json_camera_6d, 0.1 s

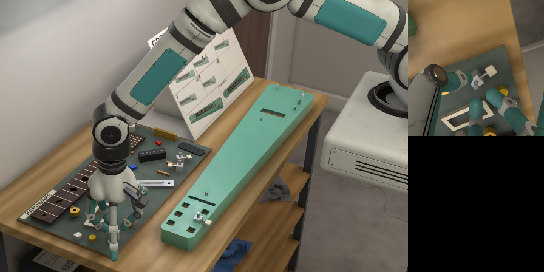R -194 189 1403, -4 84 54, -98 -14 14, 25, tips 0 -20 146, 112 -37 129, 12 17 147, -12 17 147, -110 -36 131. Base. Camera 976, 4 -84 -54
{"arm": {"position": [-0.194, 0.189, 1.403], "rotation": [-0.200, 0.524, -0.828, -0.979, -0.145, 0.144], "gripper": 0.025, "thumb": [0.000, -0.020, 0.146], "index": [0.112, -0.037, 0.129], "middle": [0.012, 0.017, 0.147], "ring": [-0.012, 0.017, 0.147], "little": [-0.110, -0.036, 0.131]}, "base": [0.000, 0.000, 0.000]}

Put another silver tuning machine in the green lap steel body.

{"arm": {"position": [-0.194, 0.202, 1.412], "rotation": [-0.196, 0.524, -0.829, -0.980, -0.143, 0.141], "gripper": 0.025, "thumb": [0.000, -0.020, 0.146], "index": [0.112, -0.036, 0.129], "middle": [0.012, 0.017, 0.147], "ring": [-0.012, 0.017, 0.147], "little": [-0.113, -0.036, 0.129]}, "base": [0.000, 0.000, 0.000]}
